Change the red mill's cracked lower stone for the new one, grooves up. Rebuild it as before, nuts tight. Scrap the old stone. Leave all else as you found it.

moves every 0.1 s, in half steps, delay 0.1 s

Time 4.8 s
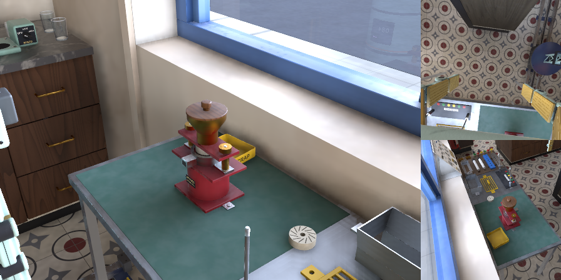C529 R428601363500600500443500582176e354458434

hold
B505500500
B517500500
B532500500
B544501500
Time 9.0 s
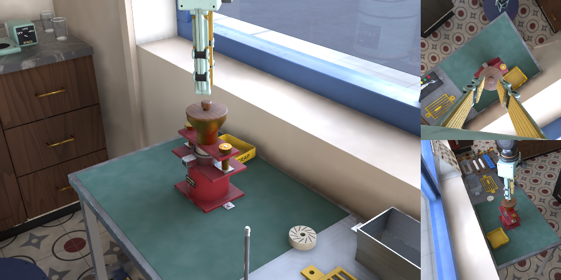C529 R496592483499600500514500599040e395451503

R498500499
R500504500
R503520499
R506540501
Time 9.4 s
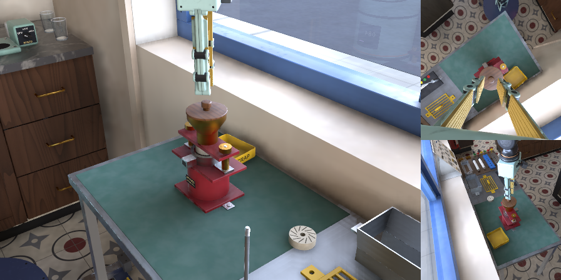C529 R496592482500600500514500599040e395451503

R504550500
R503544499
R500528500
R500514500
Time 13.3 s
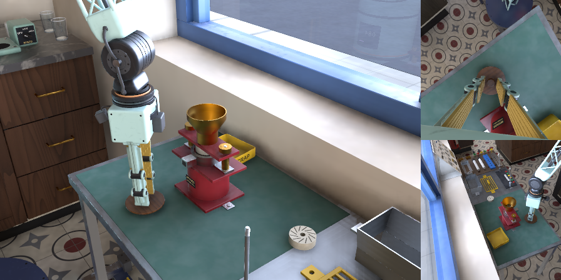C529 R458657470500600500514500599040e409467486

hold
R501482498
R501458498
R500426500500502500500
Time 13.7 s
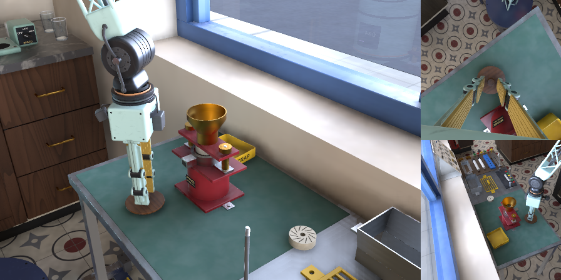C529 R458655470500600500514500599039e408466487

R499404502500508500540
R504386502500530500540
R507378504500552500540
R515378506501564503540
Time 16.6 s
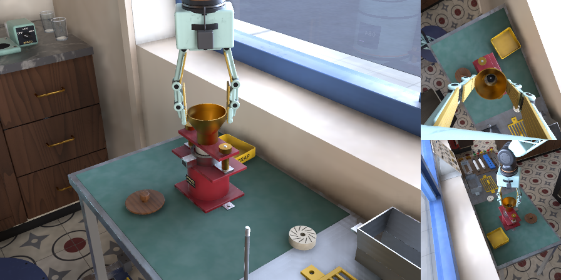C529 R497612482500600500600500503090e403458501

R500480500
R497462501
R485450503
R468456508
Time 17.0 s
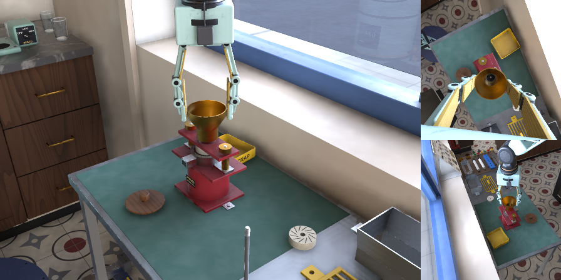C529 R496609482500600500600500503090e402456502

R437478515
R411502521
R395528524
R390542526
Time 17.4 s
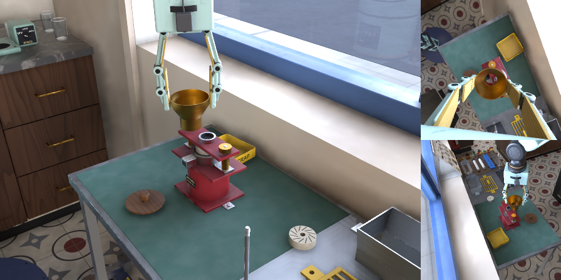C529 R484605485502600500600498503090e391448504

R391556527
R394562526
R400566525
R402574524
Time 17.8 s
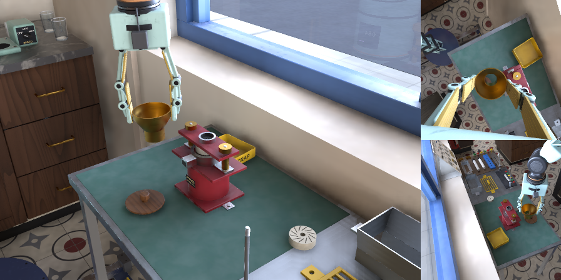C529 R461616491502600500600498503090e383443506

R408582522
R416586520
R435586514
R456582510
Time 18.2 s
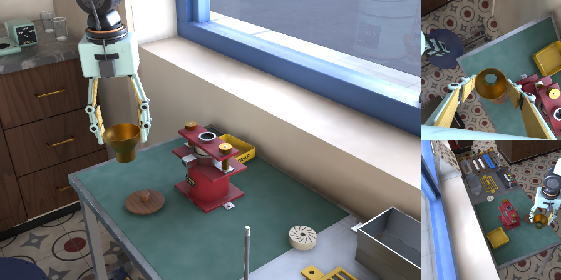C529 R442633495502600500600498503090e386445506

R479566505
R495546502
R500522500
R500512500500500500515
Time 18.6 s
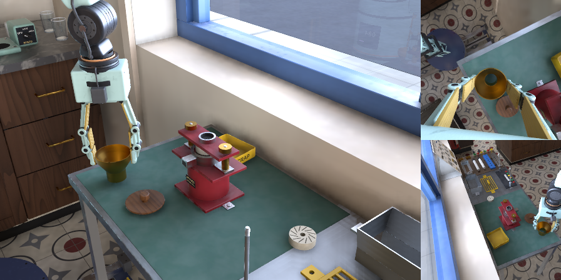C529 R436648497500600500600500503090e397452504

R497504501
hold
hold
hold
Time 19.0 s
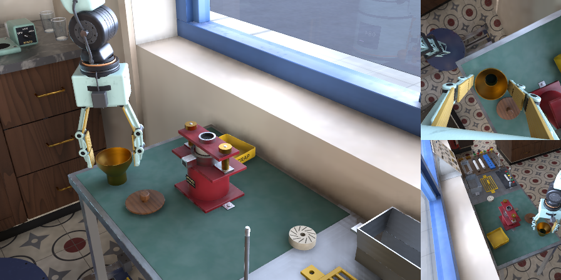C529 R436650497500600500600500503106e399454504

hold
R500482500
R503460499500502500500
R509436500500520500500
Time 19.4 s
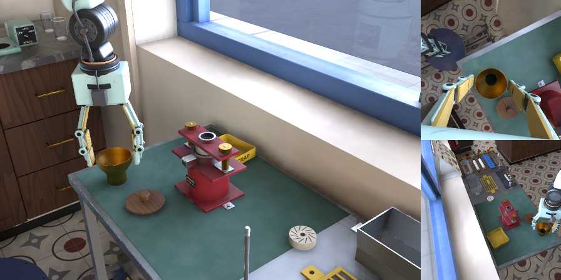C529 R436648497500600500600500503106e397453504

R521424500500540500500
R541420500500558500500
R562422500500568500460
R577432501501572503460
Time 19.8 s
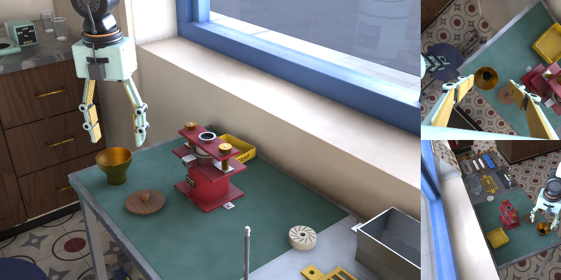C529 R442631497501600500596499471106e386444507

R586440502500574500460
R591450500500574500460
R596456500501574498460
R601464499501574498460
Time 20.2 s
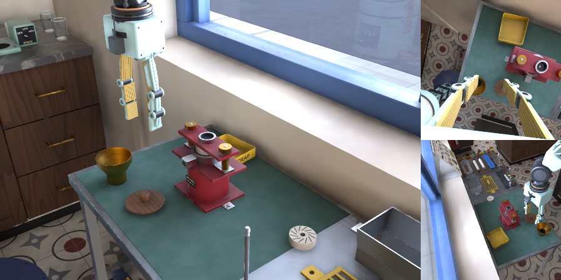C529 R460619497499600500567500426071e385443509

R600472500501572498500
R596486500499568497500
R587502500499562497500
R561524502499546497500
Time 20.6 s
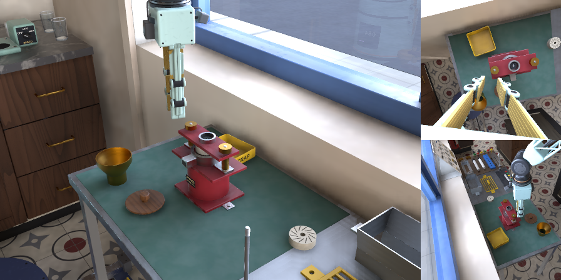C529 R480614497499600500521500402039e393449509

R534540500500530496500
R512544500500516496500
R503538499
R500526500
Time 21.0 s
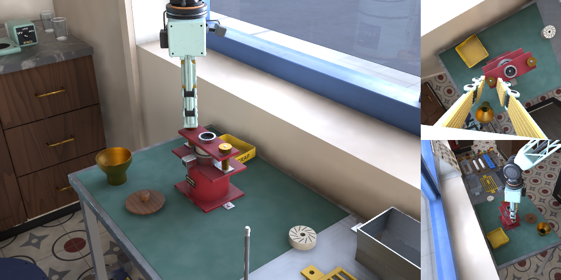C529 R486621497499600500501500400039e402455509

R500512500499500497461
hold
hold
hold
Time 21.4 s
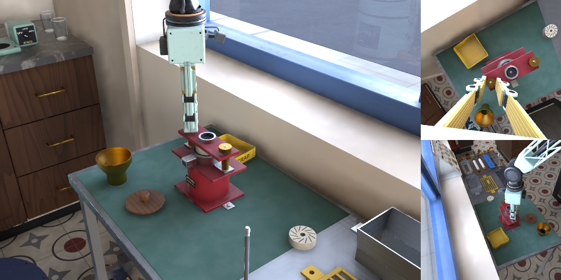C529 R486624497500600500501500400029e403457509

hold
hold
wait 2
R500500500500466500500
R500500500500432500500
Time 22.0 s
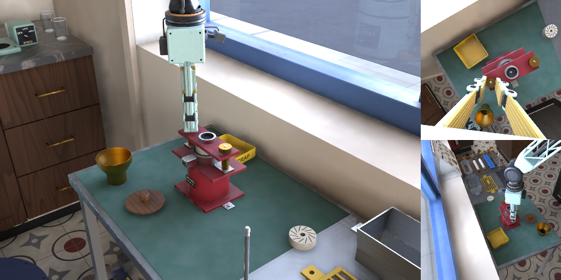C529 R486624497500600500504500400028e403456509

R500498500500418500500
R500498500500420500500
R500498500500420500500
R500498500500420500500
